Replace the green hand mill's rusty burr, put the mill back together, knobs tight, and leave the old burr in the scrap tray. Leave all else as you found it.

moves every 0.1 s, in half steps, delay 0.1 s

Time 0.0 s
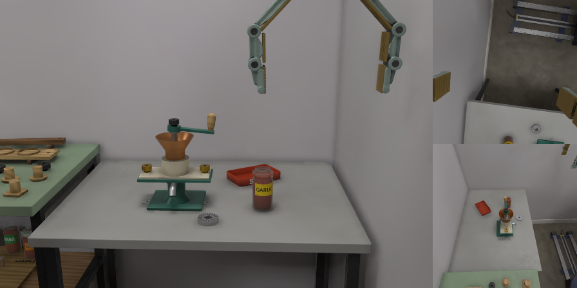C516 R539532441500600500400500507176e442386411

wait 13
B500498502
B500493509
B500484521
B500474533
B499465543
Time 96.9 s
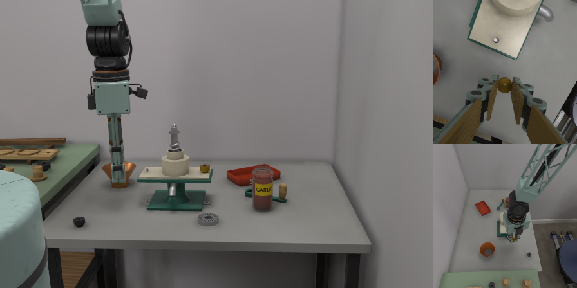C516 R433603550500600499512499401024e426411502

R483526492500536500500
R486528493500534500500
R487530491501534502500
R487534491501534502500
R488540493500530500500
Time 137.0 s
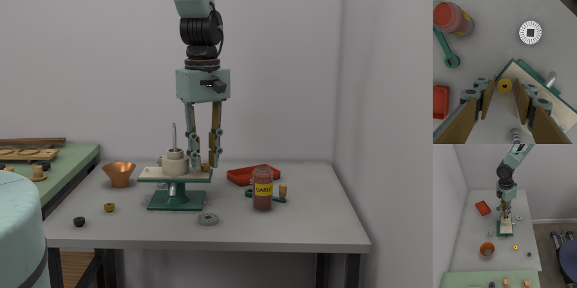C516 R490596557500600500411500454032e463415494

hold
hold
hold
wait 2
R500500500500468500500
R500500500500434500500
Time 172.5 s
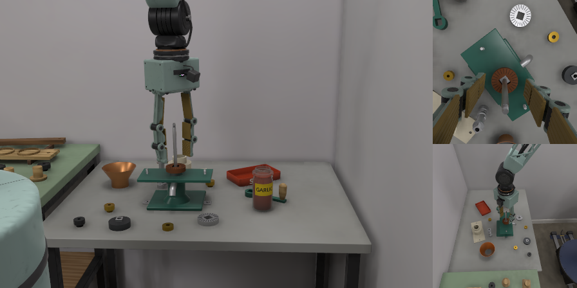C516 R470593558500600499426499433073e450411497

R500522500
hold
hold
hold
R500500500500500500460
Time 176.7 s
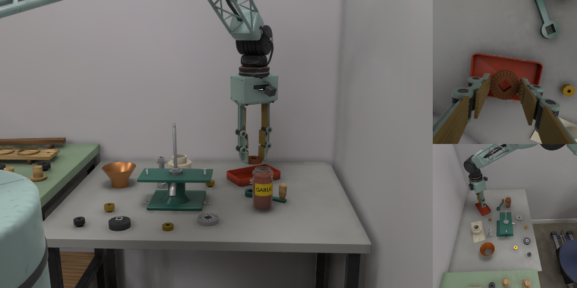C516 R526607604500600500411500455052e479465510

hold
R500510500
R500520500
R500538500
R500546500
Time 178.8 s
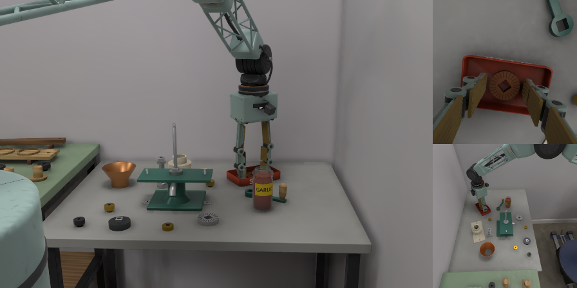C516 R526620604500600500411500455066e480475512

R500478500
R498458497500500500507
R496440491
R487432473
R474438445498502501500
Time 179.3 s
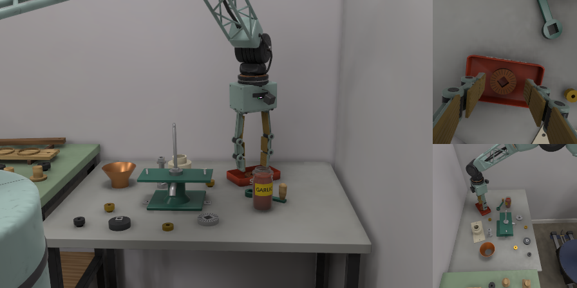C516 R525608601501600501411501455073e479462510

R462448422
R459458410
R455466403497502502500
R452474400
R452476400
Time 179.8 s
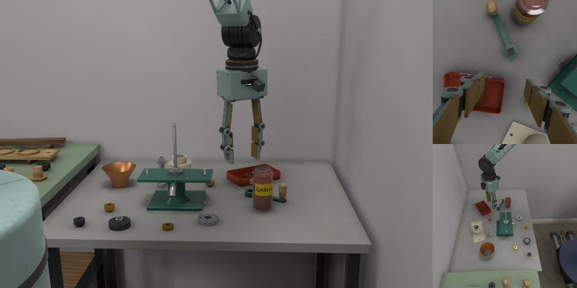C516 R514598577501600503410502456073e475431499

R455478400494502502500
R455480400
R452480400
R452484400495502503500
R454494399
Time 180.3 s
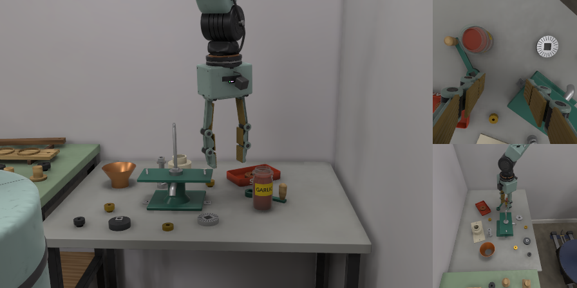C516 R501592550502600503409503458073e470410488

R456512402
R458540408493502504500
R464564426
R477584453
R488580474
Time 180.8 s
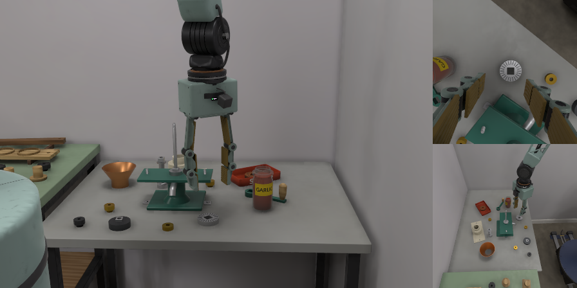C516 R492604529501600501409501459073e471410488

R495560489
R498532497
R500514500
hold
hold
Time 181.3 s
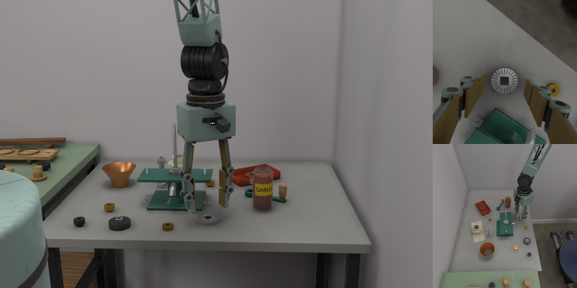C516 R491613527500600500409500459073e473417491

hold
R498508501500502500500
R499518503500506500500
R501530502500506500500
R500534500500506500500
R500528500
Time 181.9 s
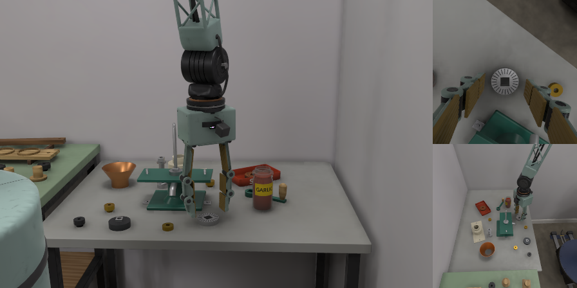C516 R491617528500600500408500462073e474422494

R500520500
hold
hold
hold
R500500500502500499460
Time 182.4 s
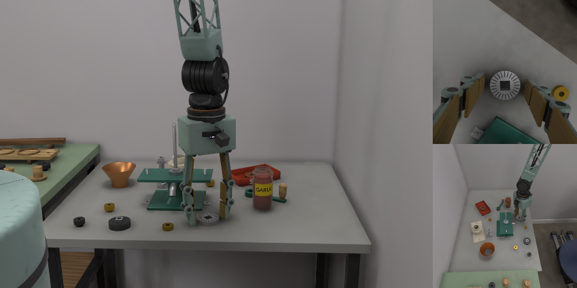C516 R491621528500600500407500463073e475424495

R500500500500500500460
R500500500500500500460
R500500500500500500460
R500500500500500500490
R500500500500500500490
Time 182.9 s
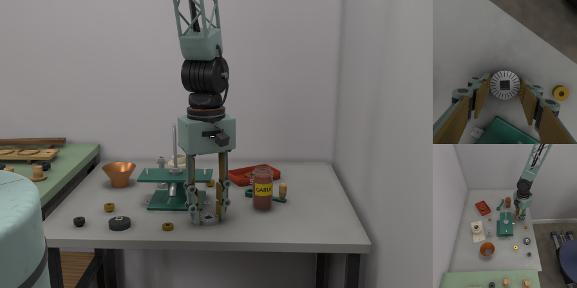C516 R491621528500600500407500463052e475424495

R500500500500500500490
hold
hold
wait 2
R500488500
R500468500
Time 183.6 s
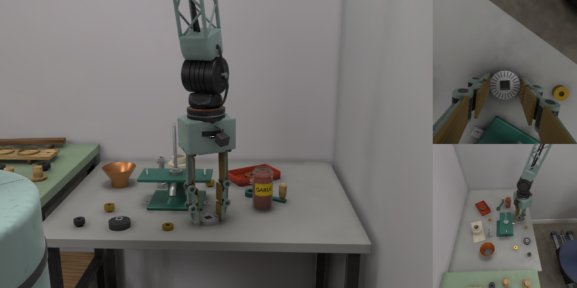C516 R492620528500600500407500463052e474423495

R498436501500504500500
R498412501500512500500
R495396508498520501500
R491392513498526501500
R487392520498530501500
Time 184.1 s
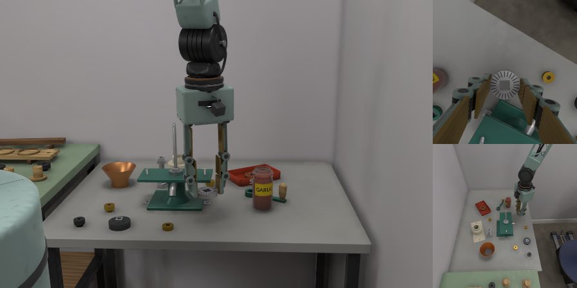C516 R490597529500600500403500476052e468405485

R482394528500530500500
R475400539498530501500
R467406549498530501500
R462414560498530501500
R457422566500530500500
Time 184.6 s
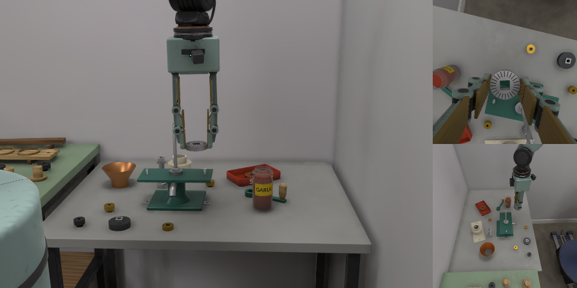C516 R483571540500600499400500504052e455390477

R454432572503528501500
R451442572503526501500
R458462565501520502500
R467486552501512502500
R482512531
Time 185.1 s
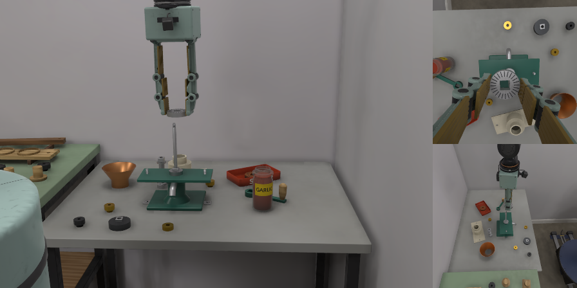C516 R471559558501600498403501526052e445389480

R492522510
R498518501
hold
hold
R502498499500502500500
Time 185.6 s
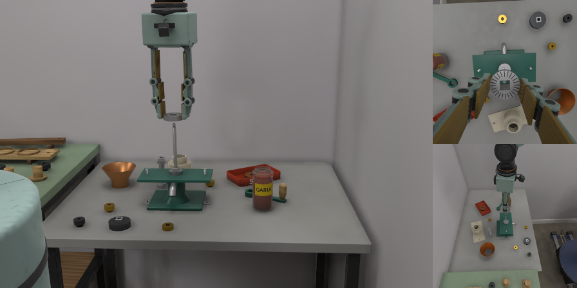C516 R470562559500600500403500525052e445391482

hold
R500498500500500500500
R500500500
R500510500
R500520500
R500534500
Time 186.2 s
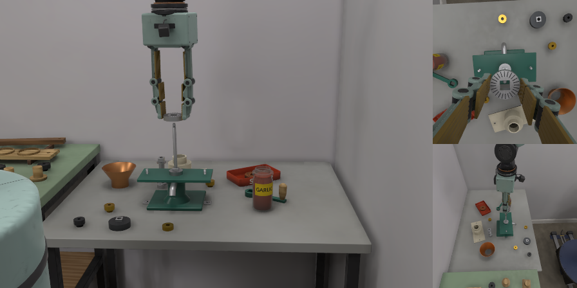C516 R470563559500600500403500526052e446392483

R500544500
R500558500
R500564500
R500566500
R500566500
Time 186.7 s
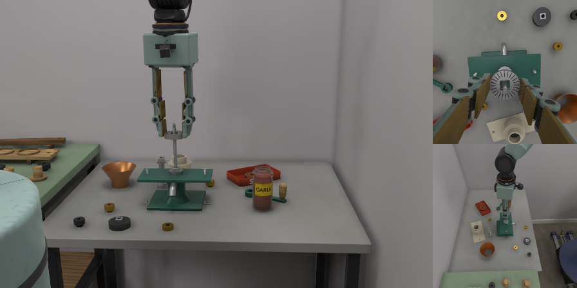C516 R470578559500600499403500526052e448402490

R500562500
R500556500
R500542500
R500528500
R500516500
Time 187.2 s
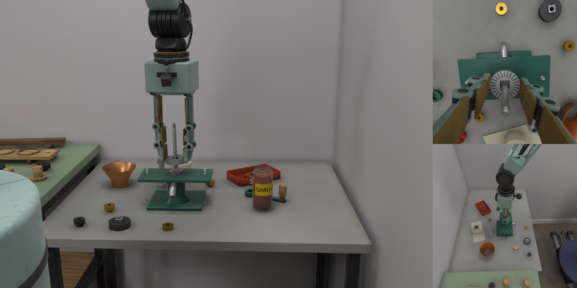C516 R470593559500600500403500526052e450411496

R500512500
hold
hold
hold
hold
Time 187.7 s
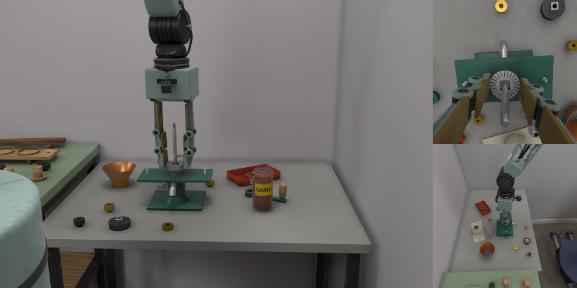C516 R470595559500600500403500526052e450412497

R500504500
R500508500
R500510500
R500506500
hold
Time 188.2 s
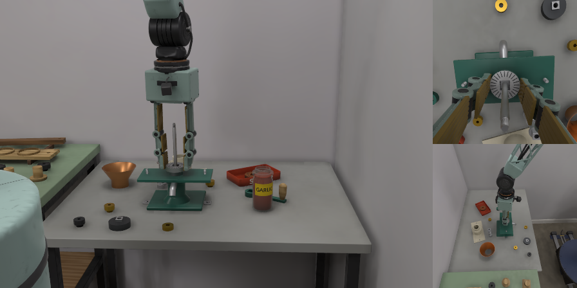C516 R470597559500600500403500526052e451413498

R500502500
hold
hold
R501502497500500500515
hold
R500502500
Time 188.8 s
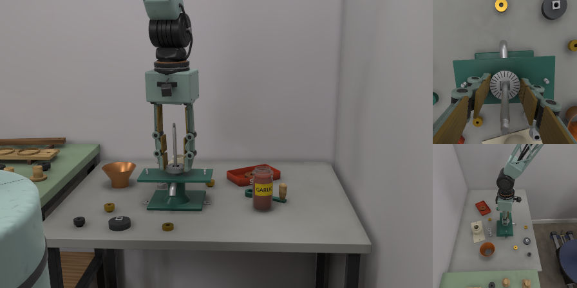C516 R470597558500600500403500526066e451413498

hold
R500492500
R500478500
R500454500
R500426500
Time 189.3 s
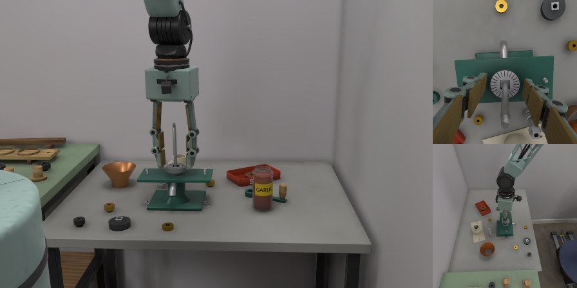C516 R470593559500600500403500526067e450410496

R500404500
R500394500
R500398500
R500408500
R499440491498500501481
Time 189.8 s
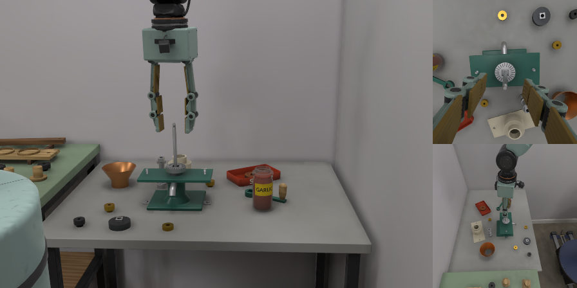C516 R470566559500600501403500526067e446393483

R497480476498498501500
R496522457498494501500
R496556441497488499500
R495576432500484500500
R494582431500480500500
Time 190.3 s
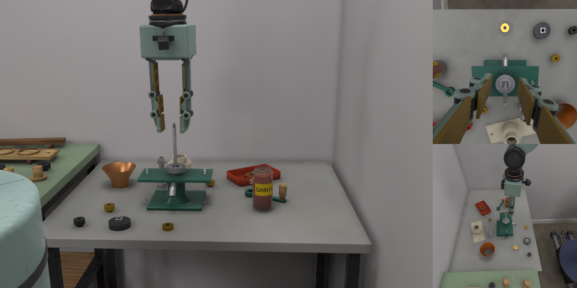C516 R469573547500600501402500518048e447392482

R495582429498480501500
R494586431497480499500
R494588431499480498500
R495586432500480500500
R496584438498480501500
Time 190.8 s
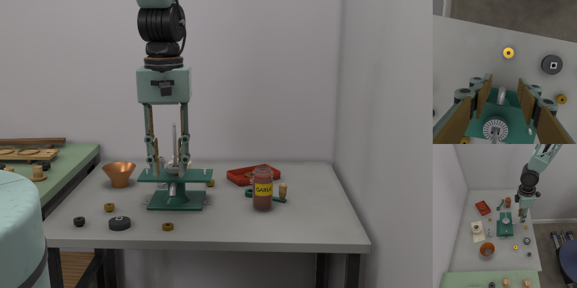C516 R468596528500600501400500499048e453401488

R496584446498484501500
R496570460499490498500
R498550475499494498500
R499526491
R501510497
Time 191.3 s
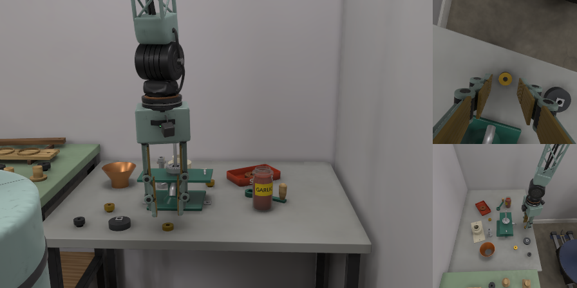C516 R467613519500600500401500489048e458413495

hold
hold
R498508501500504500500
R498518501500506500500
R500528500500506500500
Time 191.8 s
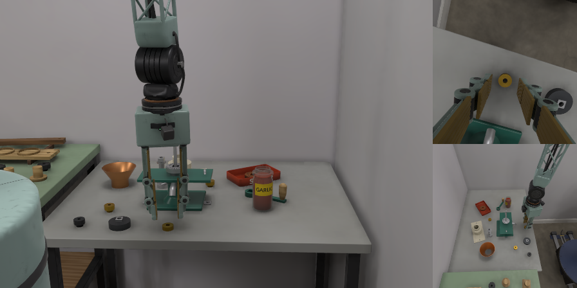C516 R467615519500600500400500492048e458414496

R500534500500504500500
R500528500
R500520500
hold
hold
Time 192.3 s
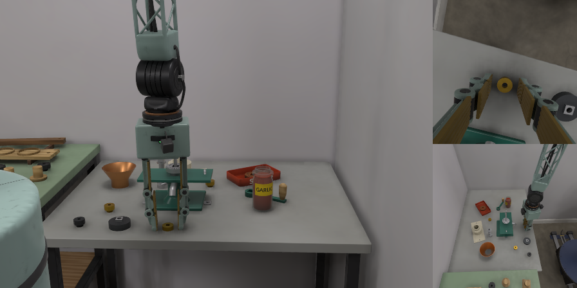C516 R467621519500600500400500494048e460420499

hold
R500500500500500500460
R500502500500500500460
R500500500500500500460
hold
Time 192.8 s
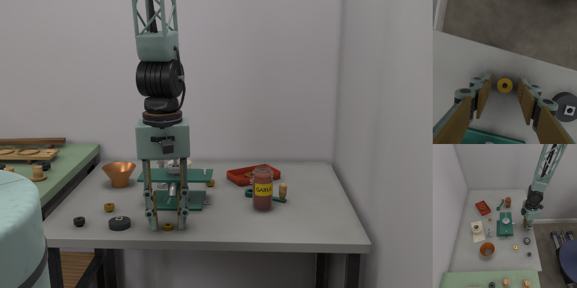C516 R467621519500600500400500494036e460420499

R500500500500500500463
R500500500
hold
hold
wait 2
R500486500
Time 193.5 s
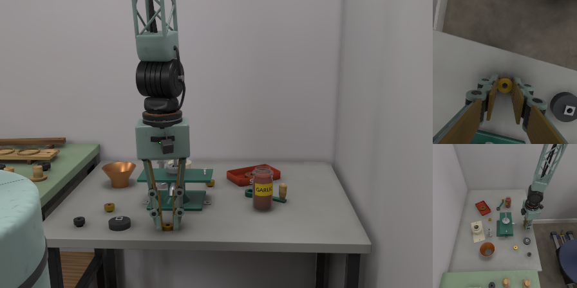C516 R467621519500600500400500494024e460420499

R499468503
R501438509500496500500
R502416518498492501500
R502402532498488501500
R503400546498482501500
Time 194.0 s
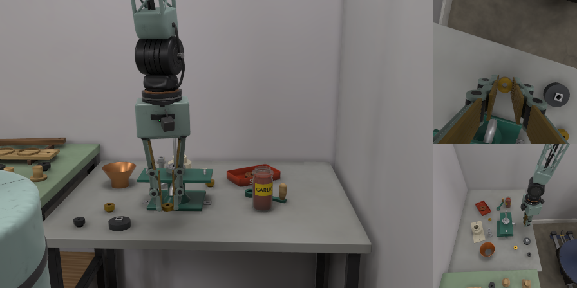C516 R468603522500600501401500489024e455406491

R504402554498480501500
R505404556500480500500
R506408561500480500500
R505408563500478500500
R506410565500478500500
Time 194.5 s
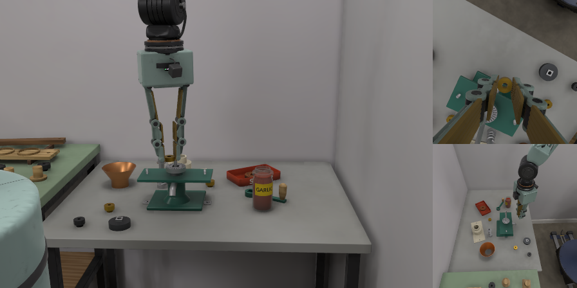C516 R469578538500600500405500470024e448392481

R505412568500480500500
R506418569501482502500
R505430568503482501500
R504458559502488499500
R503490546502494499500
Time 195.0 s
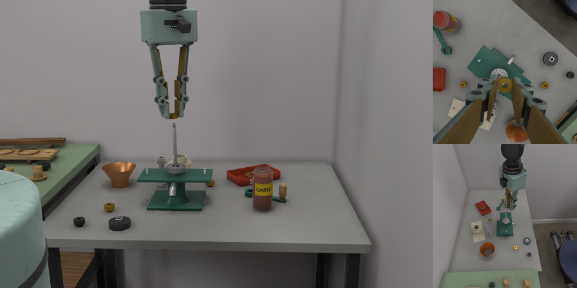C516 R470558555500600499411500455024e445388478

R503520527
R502528511503498501500
R501522502
R500508500
hold
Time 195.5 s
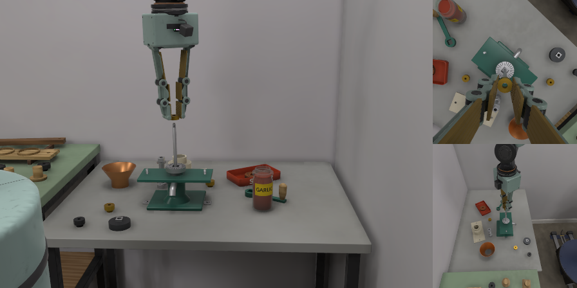C516 R470562558500600500412500453024e445391482

hold
R500510500
R500518500
R501524502
R500522500
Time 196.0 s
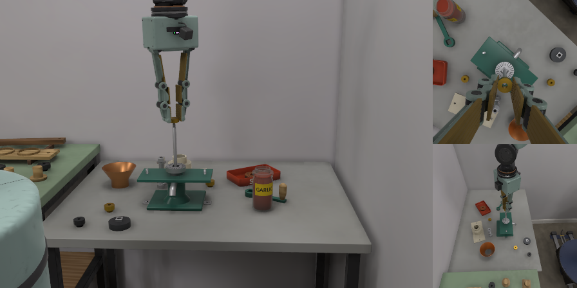C516 R470565558500600500411500453024e446393483

R500520500
R500514500
R500506500
hold
hold
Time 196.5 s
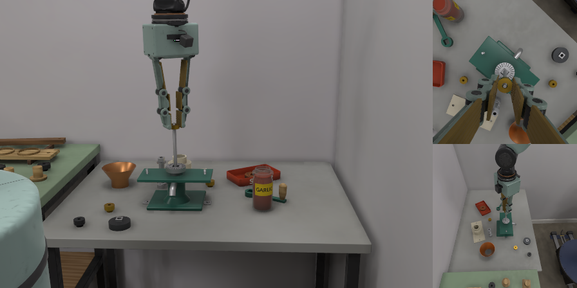C516 R470568558500600500411500453024e446395485

R500512500
R500526500
R501546502
R500558500
R500568500
R500568500
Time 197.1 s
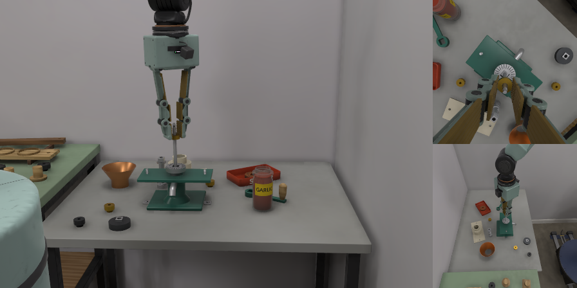C516 R470579559500600499411500453024e448402491

R502564499
R500556500
R500538500
R500522500
R499512498
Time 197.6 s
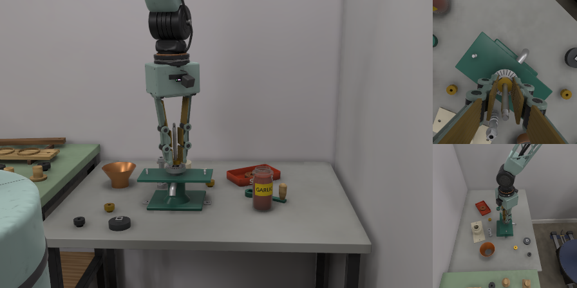C516 R470594559500600500411500453024e450411497

R500506500
hold
hold
R500502500500500500517
hold
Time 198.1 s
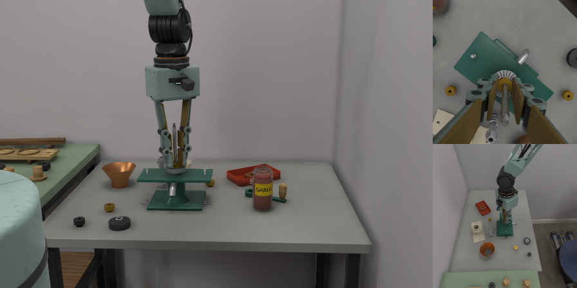C516 R470594558500600500411500453024e450411497

hold
hold
hold
hold
R500492500
R500480500
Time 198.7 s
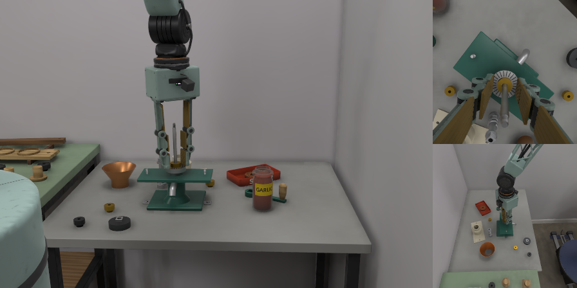C516 R470594558500600500411500453042e450411497

R500456500
R500430500
R500408500
R500396500
R499398498498500501531
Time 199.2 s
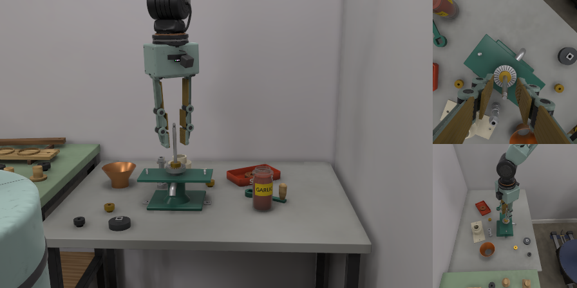C516 R470572558500600501411501453042e447398487

R498402497
R489424490497498499500
R475454476497496499500
R459492458498492501500
R445522440498488501500
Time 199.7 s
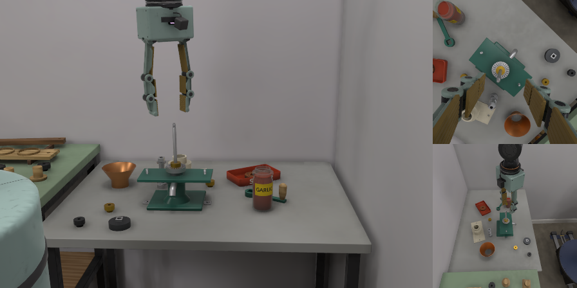C516 R464559551500600501414501450073e442386477

R436544434498484501500
R436556434498482501500
R440562436498482501500
R442568440498484501500
R447574444498484501500
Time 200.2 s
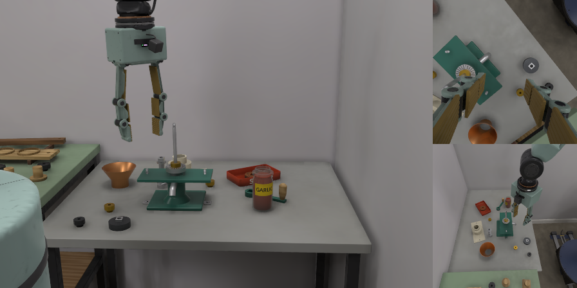C516 R448575534501600501423502437073e435386479

R452580448497482502500
R459588455497482502500
R467594464498484501500
R476596473498486501500
R482594483499488503500
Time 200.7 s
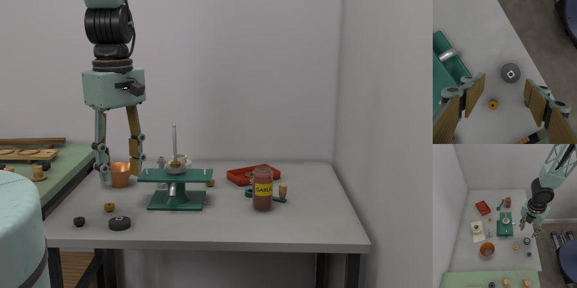C516 R439597525501600500432501427073e432399492

R491578489501492502500
R497552495500496500500
R499526498
R500510500
hold
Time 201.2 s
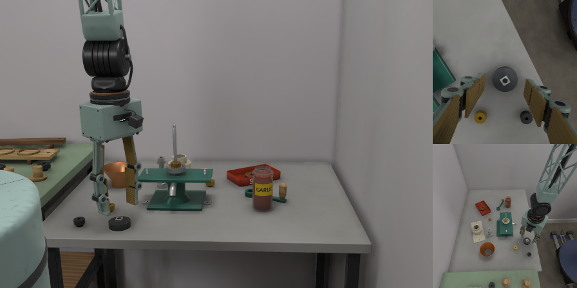C516 R438610523500600499435500424073e433410500

hold
R500510500501502502500
R500522500500506500500
R500538500500506500500
R498544501502504499500
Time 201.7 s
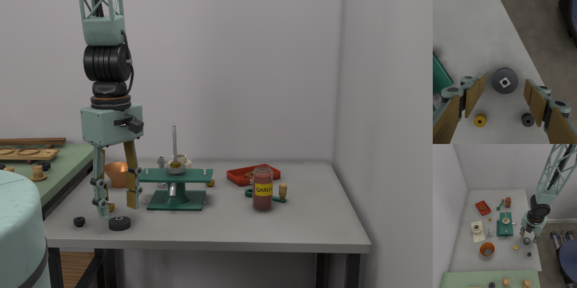C516 R438615523500600499433500426073e434414503

R500540500
R498524501
R500510500
R500504500500500500500
R500500500
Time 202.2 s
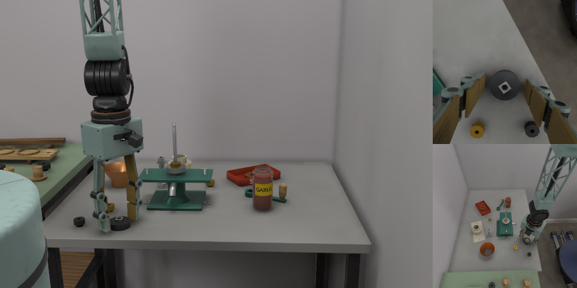C516 R438621523500600500432500426073e434419506

R500498500500500500460
R500500500500500500460
R500500500500500500460
R500500500500500500460
R500500500500500500460
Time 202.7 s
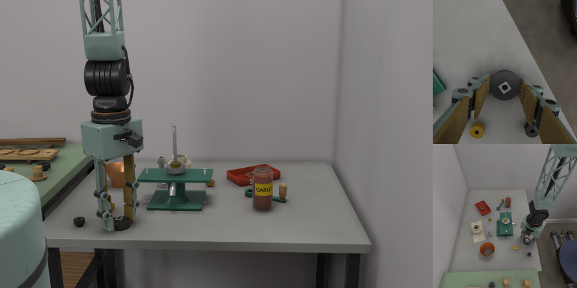C516 R438621523500600500432500426052e434419506

R500500500500500500490
R500500500500500500490
R500500500500500500490
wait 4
R500486500
R500470500
R500442500
R501418502
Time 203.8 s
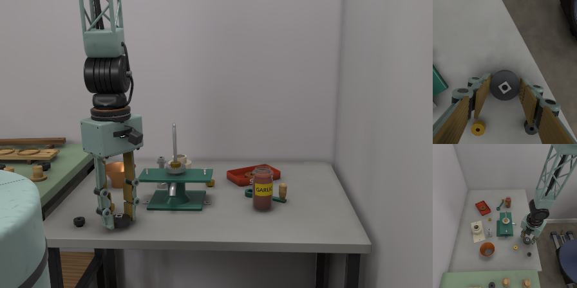C516 R438617523501600500432500426052e433414503

R506400506
R512396511
R519400519
R524400527
R533406536
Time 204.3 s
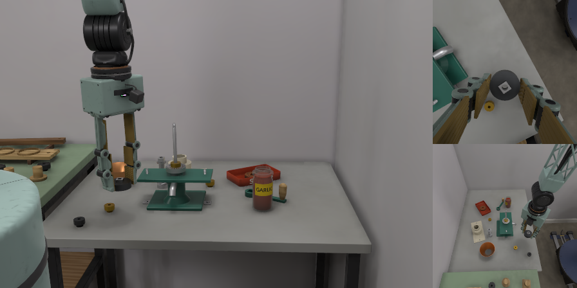C516 R440591526500600500432500426052e433393486

R540412543
R547422551
R553428556
R558436560
R561444565
